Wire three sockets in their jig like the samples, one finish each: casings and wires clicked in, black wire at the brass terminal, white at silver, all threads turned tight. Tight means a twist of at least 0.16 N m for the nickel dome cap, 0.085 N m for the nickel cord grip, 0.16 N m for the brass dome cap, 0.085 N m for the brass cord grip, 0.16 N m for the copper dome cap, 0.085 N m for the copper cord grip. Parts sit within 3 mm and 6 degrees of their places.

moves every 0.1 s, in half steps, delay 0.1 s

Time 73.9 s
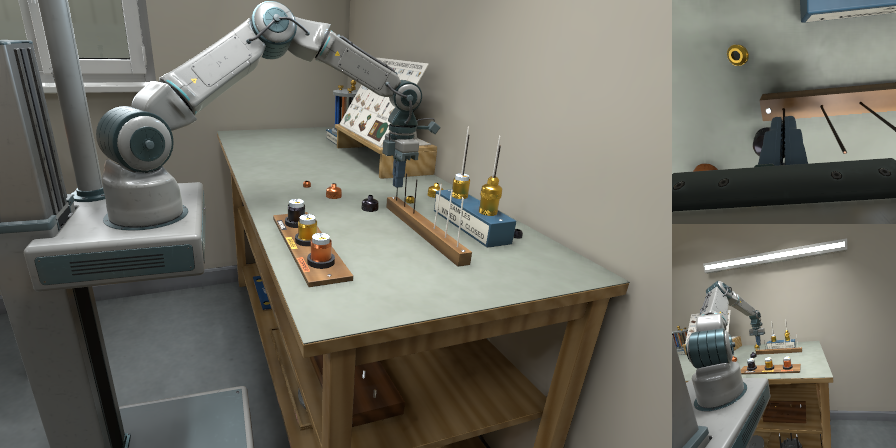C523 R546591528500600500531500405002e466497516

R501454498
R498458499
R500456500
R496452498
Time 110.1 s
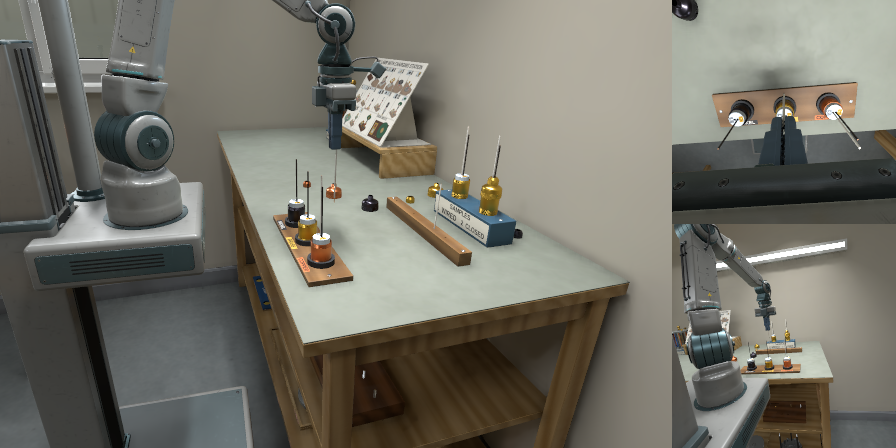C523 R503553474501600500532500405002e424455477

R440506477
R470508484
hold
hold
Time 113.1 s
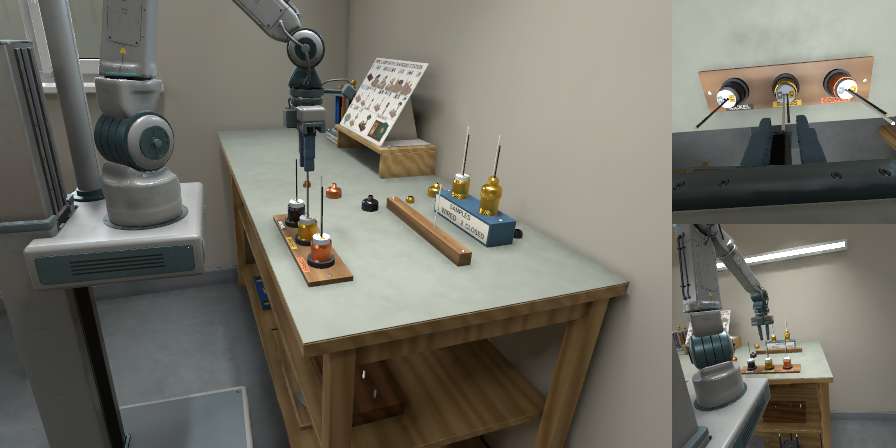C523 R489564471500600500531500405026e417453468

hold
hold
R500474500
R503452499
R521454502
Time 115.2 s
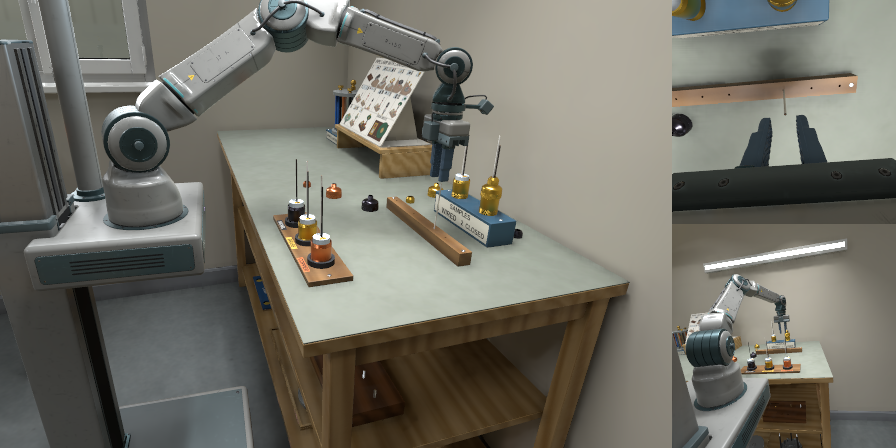C523 R561571481499600500532500405026e477493494

hold
hold
R501520498
R502536496
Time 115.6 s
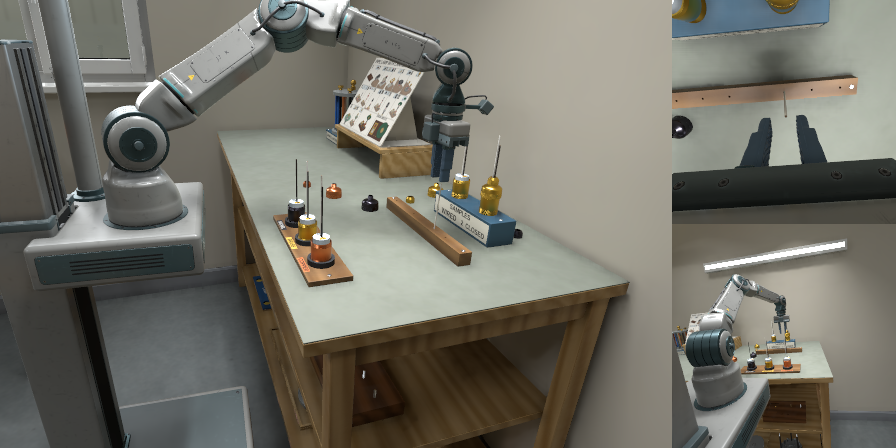C523 R561571481500600500532500405026e476492494

R501538498
R501522498
hold
R500502500
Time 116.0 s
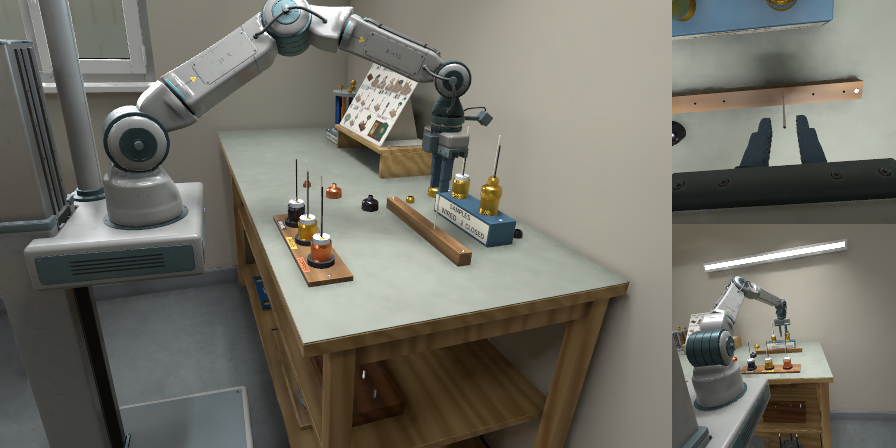C523 R562577481500600500532500405026e478494494

hold
R500500500500500500474
hold
hold
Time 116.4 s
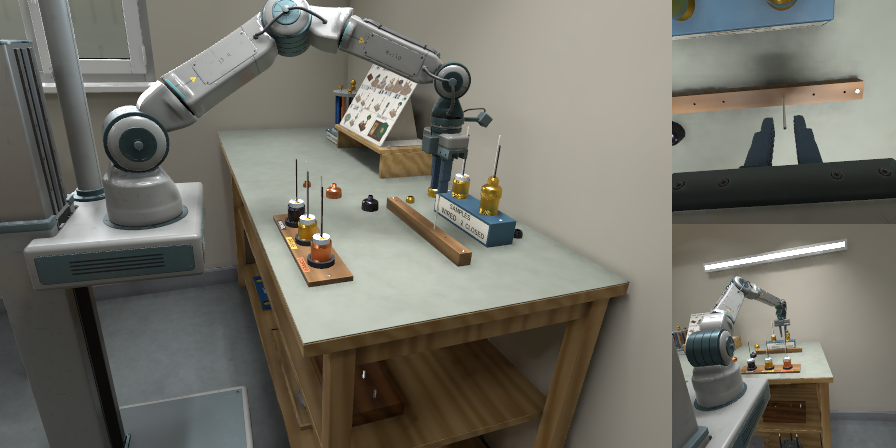C523 R562577481500600500532500405005e478494494

hold
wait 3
R500482500
R500464500
R500454500
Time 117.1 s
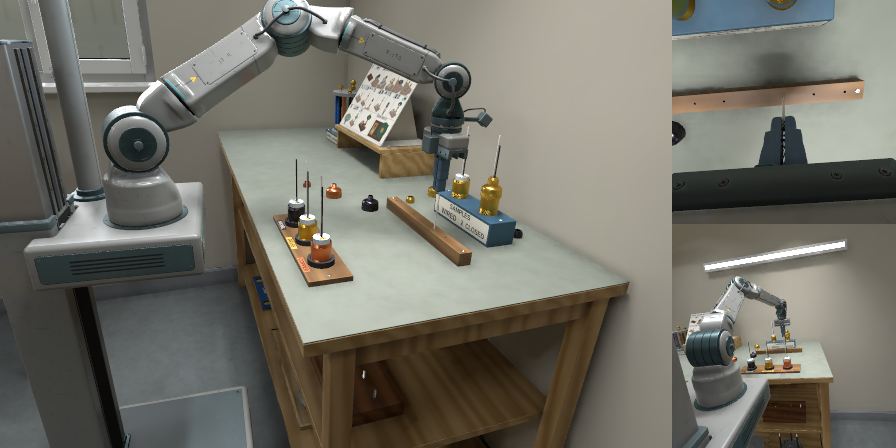C523 R562577481500600500532500405002e478494494

R500458500
R500456500
R496452500e488488501
R478456504
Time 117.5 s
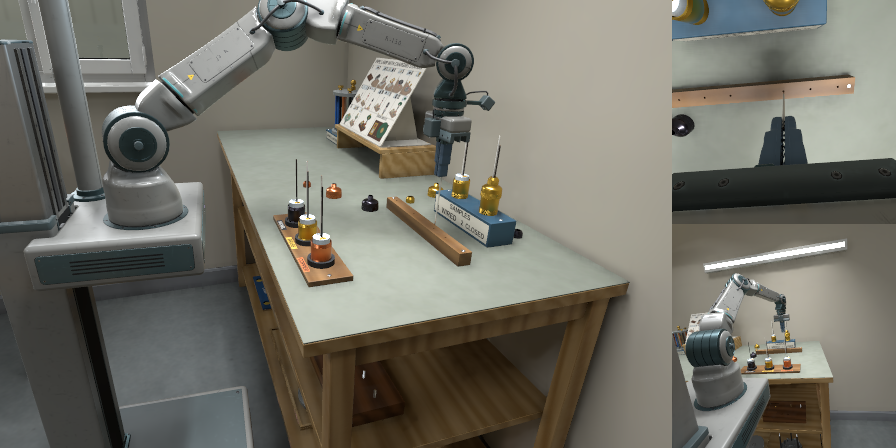C523 R562569481500600500532500405002e476491493

R459466510
R446478512
R442486512
R421490517
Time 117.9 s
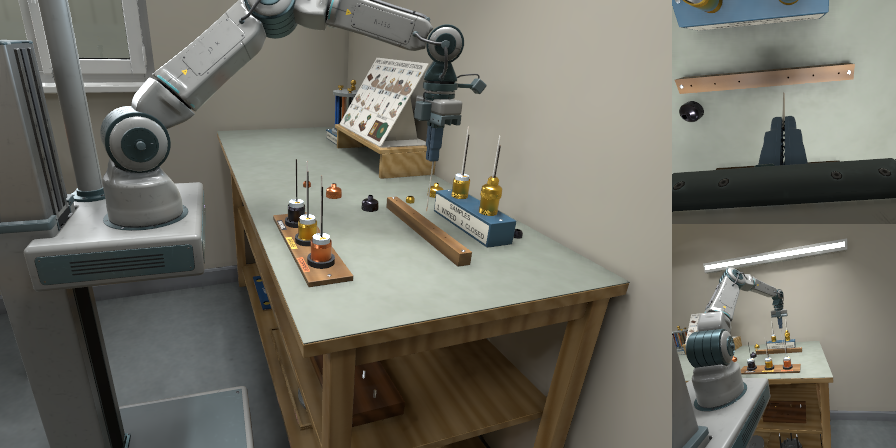C523 R555560482500600500532500405002e469485495

R395488523
R374484528e392428506
R370484528
R370486528
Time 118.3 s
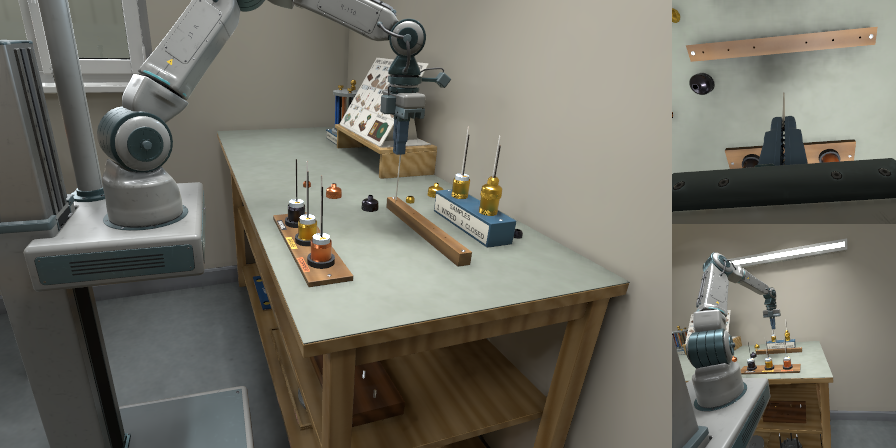C523 R536558487501600500532500405002e452472497

R370484528
R368484527
R368484527
R370486523
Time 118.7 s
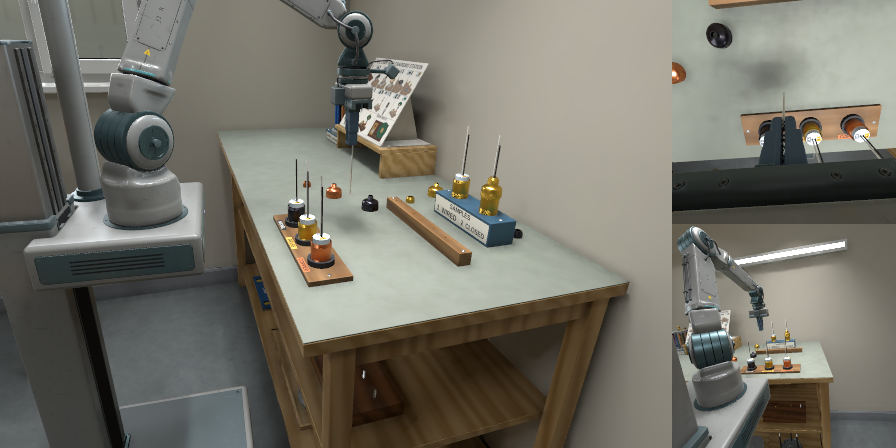C523 R509555494501600500531500405002e429459489

R378490516
R403498498
R432506482
R466506484
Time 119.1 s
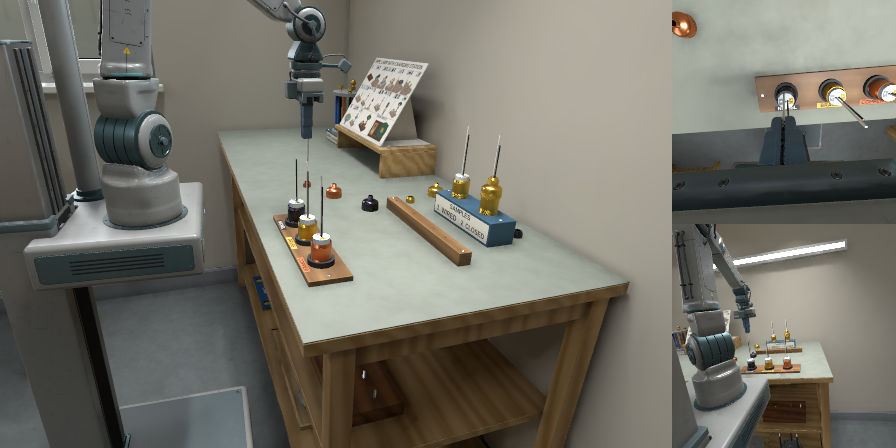C523 R485553498501600500532500405002e414453467

R488502493
hold
hold
hold
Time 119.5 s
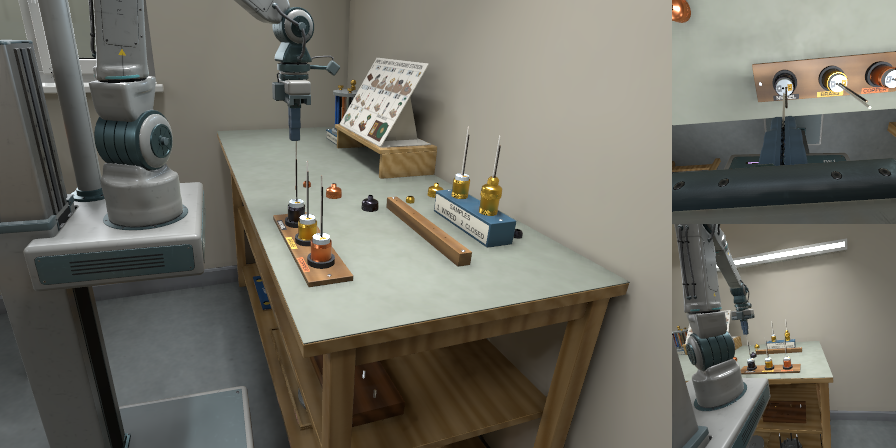C523 R480554496500600500531500405002e412452460

R499514502
R501526503
R501530503
R499526502
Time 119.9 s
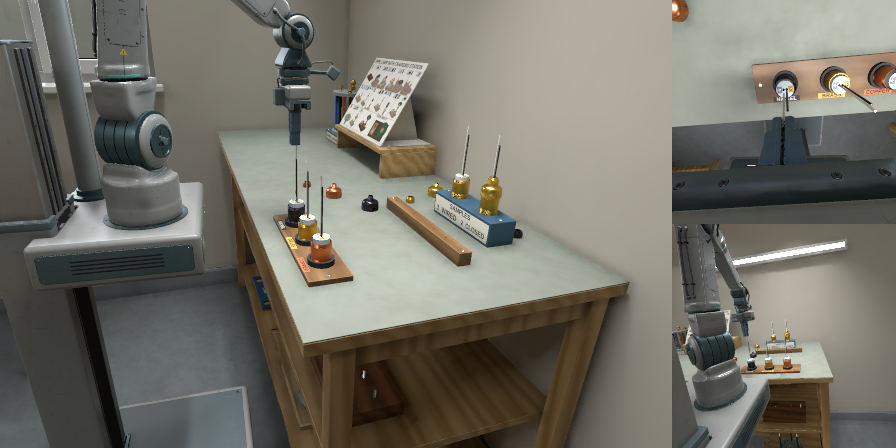C523 R481557496500600500531500405002e412452463

R498524499
R500520500
R500512500
hold
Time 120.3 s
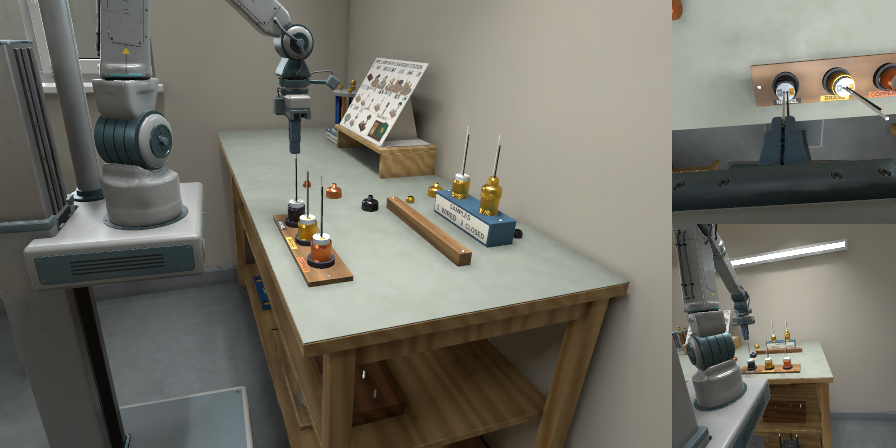C523 R480562496500600500531500405002e414453467

hold
hold
R500506500
R500512500
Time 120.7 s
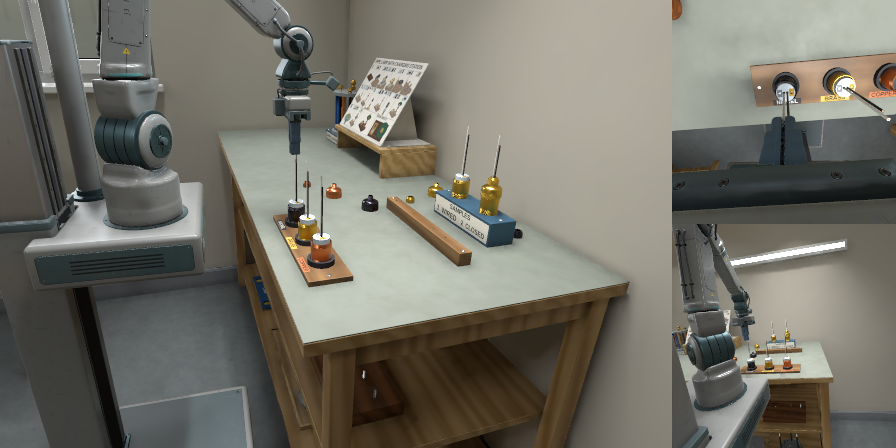C523 R480562496500600500531500405002e414453468

R500516500
R500514500
R500512500
hold
